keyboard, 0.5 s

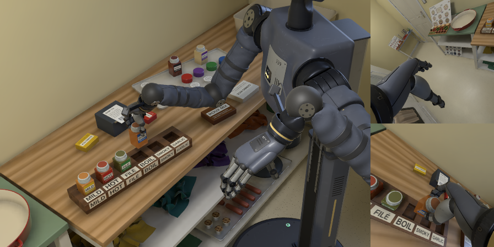R -245 1085 1390, 1 100 0, -68 0 73, 42, tips 15 17 124, 24 74 125, 7 75 125, -10 43 56, -22 42 51. L 95 775 785, 0 100 0, 96 0 27, 96, tips 15 12 123, 21 -106 124, 4 -106 125, -13 -107 122, -28 -104 102. Base. Camera 1238, -4 61 79, 100 6 0

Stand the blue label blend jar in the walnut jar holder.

R> a2 f30 s20 x14
